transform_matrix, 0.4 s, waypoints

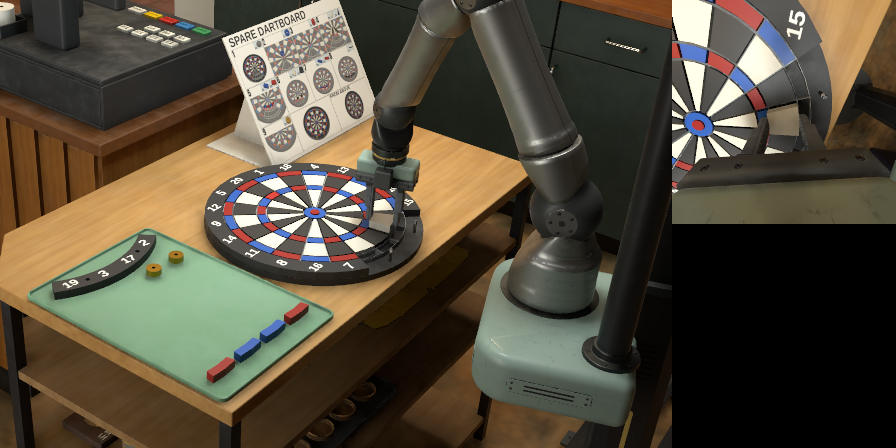R 369 -187 56, 0 0 -100, -100 3 0, 42. Base. Camera 75 1518 1029, 19 -84 -50, -96 -26 7
matrix: -0.028 -1.000 0.000 0.369 -1.000 0.028 -0.002 -0.187 0.002 0.000 -1.000 0.056; gripper: 0.042
base: 0.000 0.000 0.000

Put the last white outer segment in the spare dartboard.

matrix: -0.029 -1.000 0.000 0.369 -1.000 0.029 -0.001 -0.186 0.001 0.000 -1.000 0.045; gripper: 0.032
